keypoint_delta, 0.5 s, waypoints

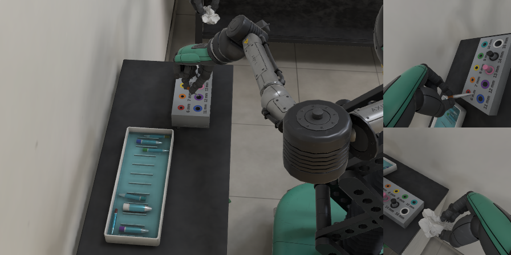R 36 839 1142, 3 93 -37, -99 -1 -10, 8, tips 12 29 125, 24 53 126, 7 51 128, -10 43 56, -22 42 51. L -4 832 855, -21 97 -15, 77 7 -64, 0, tips 15 -37 124, 17 -54 125, 7 -45 63, -10 -43 56, -22 -42 51. Base. Camera 960, 0 75 66, 100 0 0

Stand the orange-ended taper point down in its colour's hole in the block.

R500500499491499499507499501t504520495i498491497m498490495r500500500l500500500 L555519527386445481401444492t502490497i501509496m500500500r500500500l501500501 B501500500
